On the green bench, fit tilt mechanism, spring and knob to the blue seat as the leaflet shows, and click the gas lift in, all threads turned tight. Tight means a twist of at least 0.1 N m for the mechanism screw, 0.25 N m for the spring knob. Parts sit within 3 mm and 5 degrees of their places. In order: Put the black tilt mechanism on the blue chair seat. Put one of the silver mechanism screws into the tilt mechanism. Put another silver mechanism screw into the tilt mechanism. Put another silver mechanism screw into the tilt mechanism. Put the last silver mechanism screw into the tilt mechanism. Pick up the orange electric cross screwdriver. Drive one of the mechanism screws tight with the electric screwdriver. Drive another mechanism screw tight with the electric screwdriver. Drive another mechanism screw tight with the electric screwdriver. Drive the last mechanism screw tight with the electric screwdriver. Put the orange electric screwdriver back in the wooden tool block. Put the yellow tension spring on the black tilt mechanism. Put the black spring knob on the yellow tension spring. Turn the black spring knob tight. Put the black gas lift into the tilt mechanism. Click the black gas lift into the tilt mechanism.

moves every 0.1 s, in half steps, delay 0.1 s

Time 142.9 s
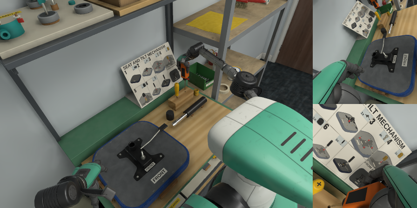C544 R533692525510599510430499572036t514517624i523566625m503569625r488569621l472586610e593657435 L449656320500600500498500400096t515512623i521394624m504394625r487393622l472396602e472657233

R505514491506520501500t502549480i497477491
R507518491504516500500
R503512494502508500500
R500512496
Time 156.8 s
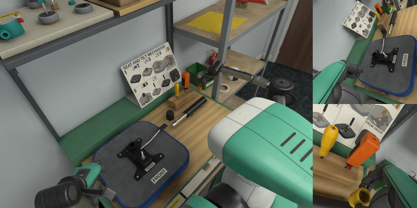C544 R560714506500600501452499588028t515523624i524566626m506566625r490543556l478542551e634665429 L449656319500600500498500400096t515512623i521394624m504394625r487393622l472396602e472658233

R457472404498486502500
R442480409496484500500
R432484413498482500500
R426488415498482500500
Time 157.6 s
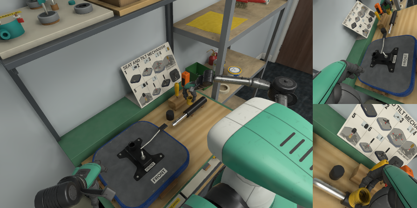C544 R535705469500600500434500575028t515523624i524566626m506566625r490543556l478542551e636663428 L449656320500600500498500400096t515512623i521394624m504394625r487393622l472396602e472658233

R427490417500482502500
R427488417498484502500
R427488417498484500500e441490519
R429488417500482500500e440486517
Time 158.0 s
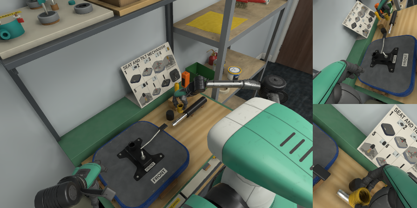C544 R520703451500600500425500566028t515523624i524566626m506566625r490543556l478542551e626663432 L449656320500600500498500400096t515512623i521394624m504394625r487393622l472396602e472658233

R429488417500482500500
R429490417500484500500
R427488419500484502500
R427490419500482502500e423490505
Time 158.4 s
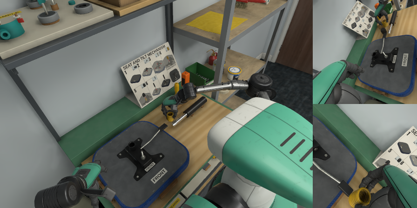C544 R505700433500600500417500556028t515523624i524566626m506566625r490543556l478542551e612661435 L449656320500600500498500400096t515512623i521394624m504394625r487393622l472396602e472658233

R427490417500482500500i498490497m500495499e417484500
R429488417500484500500
R429488417500484500500
R427488419500484502500
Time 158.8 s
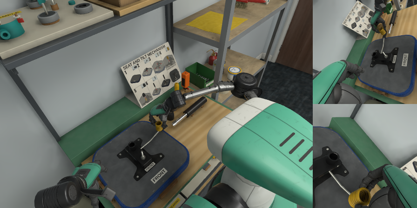C544 R490697415500600500411500545028t515523624i524566626m506566625r490543556l478542551e594660435 L449656320500600500498500400096t515512623i521394624m504394625r487393622l472396602e472658233

R427488417500482502500e416488478
R429488417500482502500e419484472
R433492421500484500500e419486466
R442510433500488500500e431494468
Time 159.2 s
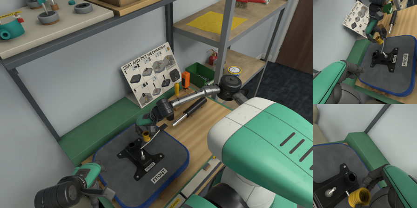C544 R475695398500600500406500533028t515523624i524566626m506565625r490543556l478542551e576658431 L449656320500600500498500400096t515512623i521394624m504394625r487393622l472396602e472658233

R456526448500490502500
R477538473
R495536493
R502522502
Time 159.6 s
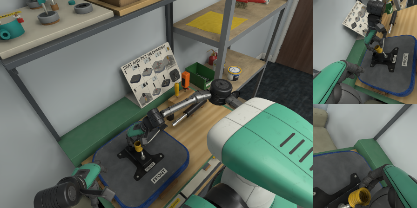C544 R467700389500600500404500528028t515523624i524566626m506565625r490543556l478542551e565659425 L449656319500600500498500400096t515512623i521394624m504394625r487393622l472396602e472658233

R504508502
hold
hold
hold
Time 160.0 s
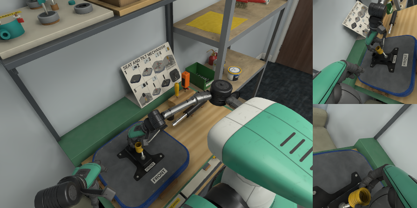C544 R467702389500600500404500528028t515523624i524566626m506565625r490543556l478542551e566660426 L449656319500600500498500400096t515512623i521394624m504394625r487393622l472396602e472658233

R502504500
R508512501
R514524500
R512538499
R506548501
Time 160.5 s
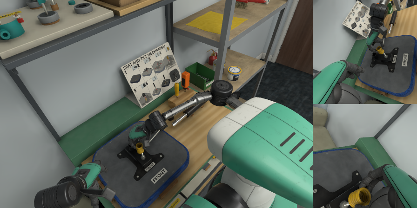C544 R469704389500600500404500528028t515523624i524566626m506565625r490543556l478542551e567661426 L449656320500600500498500400096t515512623i521394624m504394625r487393622l472396602e472658233

R502552500
R502550500
R500540500
R500530500e500502500
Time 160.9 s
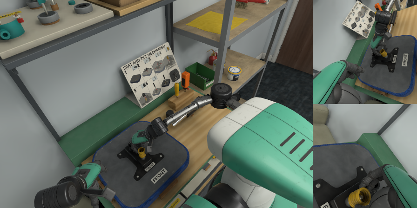C544 R469714389500600500404500528028t515523624i524566626m506565625r490543556l478542551e567667427 L449656320500600500498500400096t515512623i521394624m504394625r487393622l472396602e472658233

R502524500
R500520500
R500514500
R500506500
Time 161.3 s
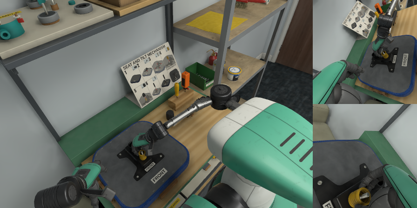C544 R469719389500600500404500528028t515523624i524566626m506565625r490543556l478542551e567668426 L449656319500600500498500400096t515512623i521394624m504394625r487393622l472396602e472658233

hold
hold
Rt500508499i500495499m500498500
R500504500t500501500i500499500m500499500
Rt500499500i500501500m500501500
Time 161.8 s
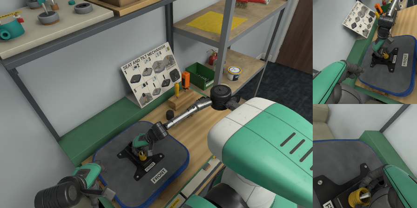C544 R469720389499600500404499528029t515522625i524566626m506565626r490543556l478542551e567668426 L449656319500600500498500400096t515512623i521394624m504394625r487393622l472396602e472658233

Rt500499500i499502500m500502500
Rt500498500i499503500m500503500
Rt500498500i500503500m500503500
Rt500495500i500508500m500508500r500499504l500498502
Rt500497500i500506500l500499503
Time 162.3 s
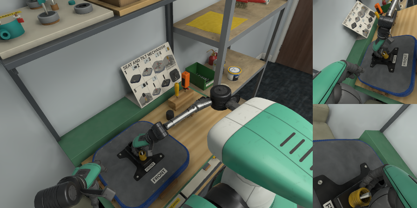C544 R469720389500600500404500528034t515520625i523569626m506568626r490543556l478542551e567668426 L449656320500600500498500400096t515512623i521394624m504394625r487393622l472396602e472658233

Rt500499500r500498507l501498506
Rl500500504
Rt500501500r500500503l500499502
Rr500500502l500500502
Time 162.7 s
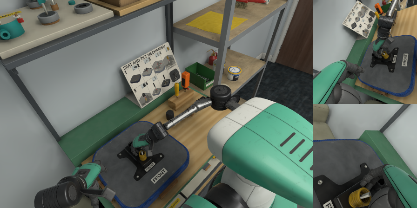C544 R469720389500600500404500528043t515517625i523575626m506575626r490541562l478540556e567668426 L449656319500600500498500400096t515512623i521394624m504394625r487393622l472396602e472658233

R500490500t500496500i500504500m500504500r500500502
R500468500t500492500i500509500m500509500r500499503
R500454500l501500501
R500454500
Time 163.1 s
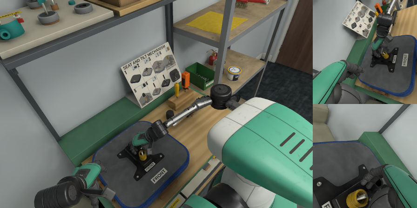C544 R469716389499600500404499528053t515513625i523581626m506581626r490540565l478540558e567667426 L449656320500600500498500400096t515512623i521394624m504394625r487393622l472396602e472658233

R500466500
R502484500l500499501
hold
R500502500
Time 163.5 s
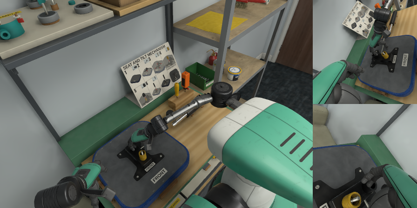C544 R469710389500600500404500528059t515510625i523584626m506584626r490540566l479539559e567664427 L449656319500600500498500400096t515512623i521394624m504394625r487393622l472396602e472658233

hold
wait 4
R510504519t500494500i500506500m500506500
R519508541500498500500
R531510564e551496524
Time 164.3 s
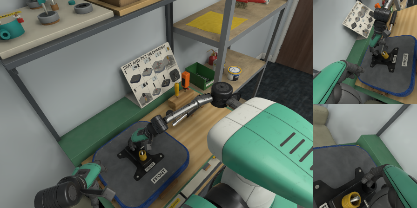C544 R470710390500600500404500528061t515509625i523585626m506585626r490540566l479539559e568664427 L449656319500600500498500400096t515512623i521394624m504394625r487393622l472396602e472658233

R539512581498496500500e563496526
R543514594
R545514596500498498500
R545514598500498498500
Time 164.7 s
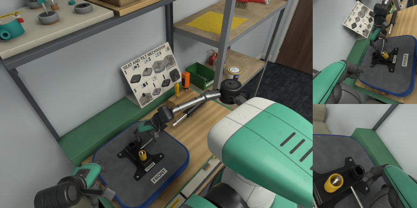C544 R477712407500600500403500526071t515504625i523590626m506590626r490540566l479539559e581665432 L449656320500600500498500400096t515512623i521394624m504394625r487393622l472396602e472658233

R543514598500496500500
R545516598e561500509
R545514596500498500500e554496506
R545512598500498500500
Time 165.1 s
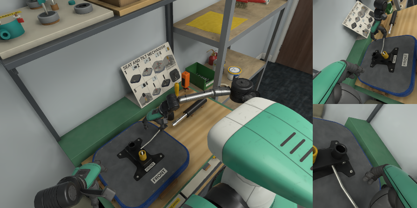C544 R486714427500600500403500524071t515504625i523590626m506590626r490540566l479539559e595667435 L449656319500600500498500400096t515512623i521394624m504394625r487393622l472396602e472658233

R543514596500496500500
R543514598
R543514598500498500500
R545514598500496500500
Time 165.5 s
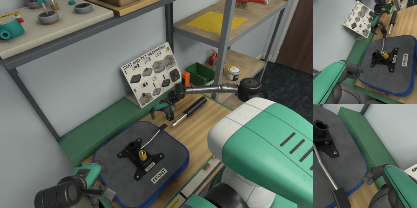C544 R495717448500600500402500522071t515504625i523590626m506590626r490540566l479539559e604668436 L449656319500600500498500400096t515512623i521394624m504394625r487393622l472396602e472658233

R545514596
R540520585500498500500e508502499
R534528572500498500500e500502500
R522538549
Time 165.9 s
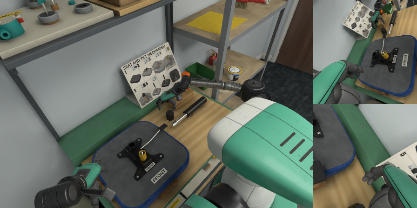C544 R504720468500600500402500520071t515504625i523590626m506590626r490540566l479539559e607670435 L449656320500600500498500400096t515512623i521394624m504394625r487393622l472396602e472658233

R513548528
R505546513
R502542504
R500526500
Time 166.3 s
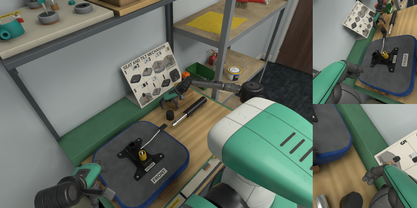C544 R508728476500600500402500520071t515504625i523590626m506590626r490540566l479539559e606673435 L449656320500600500498500400096t515512623i521394624m504394625r487393622l472396602e472658233

hold
hold
hold
R501516508
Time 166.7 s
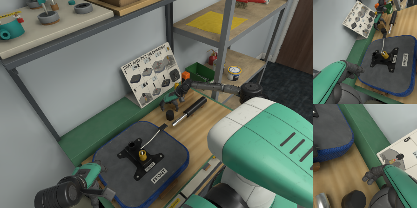C544 R508731476500600500402500520071t515504625i523590626m506590626r490540566l479539559e606674435 L449656319500600500498500400096t515512623i521394624m504394625r487393622l472396602e472658233

R500532514
R500540514
R499540510
R499538506
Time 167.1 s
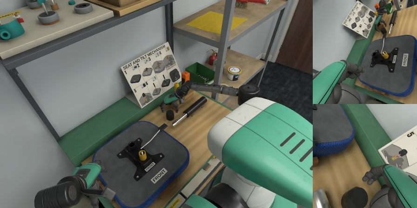C544 R507737478500600500402500520071t515504625i523590626m506590626r490540566l479539559e604676434 L449656320500600500498500400096t515512623i521394624m504394625r487393622l472396602e472658233

R502538502
R500534500
R500532498
R500520500
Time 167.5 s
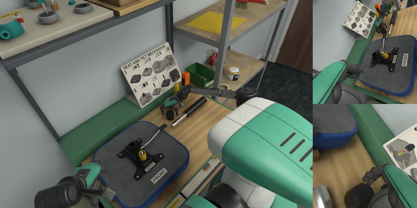C544 R507745479500600500402500520071t515504625i523590626m506590626r490540566l479539559e602680434 L449656319500600500498500400096t515512623i521394624m504394625r487393622l472396602e472658233

hold
hold
Rt500501500m500497500
Rt500503500i500497500m500495500
hold
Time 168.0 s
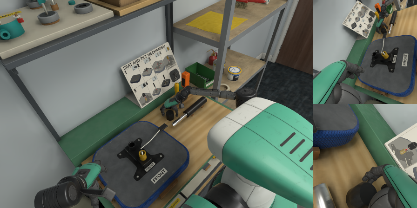C544 R507746479500600500402500520070t515504625i523590626m506589626r490540566l479539559e602681433 L449656319500600500498500400096t515512623i521394624m504394625r487393622l472396602e472658233

Rt500503500m500495500
Rt500503500i500497500m500495500
Rt500503500m500495500
Rt500503500i500497500m500495500
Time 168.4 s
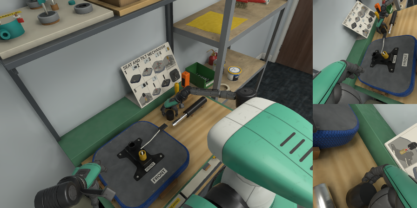C544 R507746479500600500402500520062t515507625i523586626m506582626r490540566l479539559e602681433 L449656320500600500498500400096t515512623i521394624m504394625r487393622l472396602e472658233

Rt500503500i500497500m500495500
Rt500503500i500497500m500494500
Rt500503500i501496500m500494500
Rt500503500i501496500m500494500
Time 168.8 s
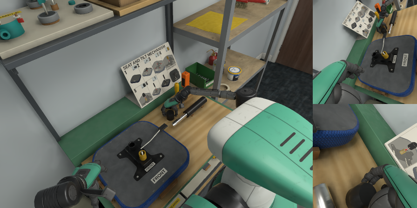C544 R507746479500600500402500520054t515511625i523583626m506576626r490540566l479539559e602681433 L449656320500600500498500400096t515512623i521394624m504394625r487393622l472396602e472658233

Rt500504500i500496500m500494500
Rt500499500i500495500m500499500
Ri500494499m500500499
Ri500494499
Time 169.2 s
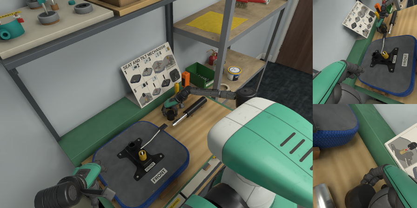C544 R507746479500600500402500520049t515511625i524577626m506573626r490540566l479539559e602681433 L449656319500600500498500400096t515512623i521394624m504394625r487393622l472396602e472658233

Ri500494500
Rt500506499i500498500m500497499
Rt501518498i499494499m500492498r500500497l500501498
Rt502529495i498489497m499487496l501500497
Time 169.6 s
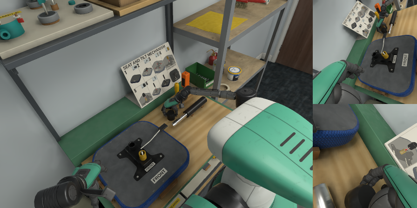C544 R507746479500600500402500520048t515511624i524574626m506572625r490540566l479539559e602681433 L449656320500600500498500400096t515512623i521394624m504394625r487393622l472396602e472658233

Rt502530494i498486497m499487496r500500497l501501497
Rt502531493i498484496m499485495r500500497l501501497
Rr500500497
Rt502530494r500500497l500500498
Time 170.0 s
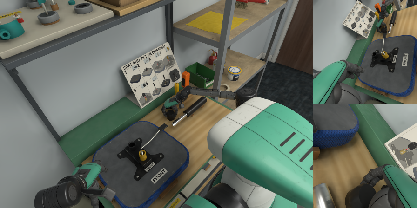C544 R507746479500600500402500520044t515513624i524574625m505572625r490540562l479540556e602681433 L449656320500600500498500400096t515512623i521394624m504394625r487393622l472396602e472658233

Rr500500497l500500498
hold
R500498500i499485497r500501497l500501498
R500480500
R500456500e509472507
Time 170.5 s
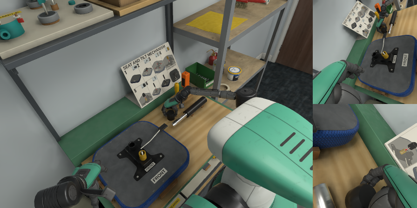C544 R507746479500600500402500520044t515513624i524573625m505571625r490540559l479540553e602681434 L449656320500600500498500400096t515512623i521394624m504394625r487393622l472396602e472658233

R498430496500498500500t501530493r499501499l500501499e513460508
R495410487500496500500
R487406472500490500500
R477414453500486498500r500501499l500500499
